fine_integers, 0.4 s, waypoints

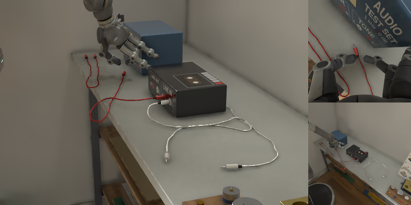R 575 197 50, 30 29 -91, 83 -55 10, 20, tips 0 -22 158, 30 125 157, 0 21 160, -30 123 159. Base. Camera 476 -1600 571, 11 93 -35, 99 -12 -1
57527,19658,5035,-25972,-14250,-6279,1982,0,-2239,15752,3034,12484,15690,0,2074,16038,-3034,12288,15868,0,0,0

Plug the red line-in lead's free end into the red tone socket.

57676,20467,1783,-26166,-13919,-6300,1963,0,-2208,15805,3034,12444,15641,0,2085,16030,-3034,12539,15623,1,0,-1
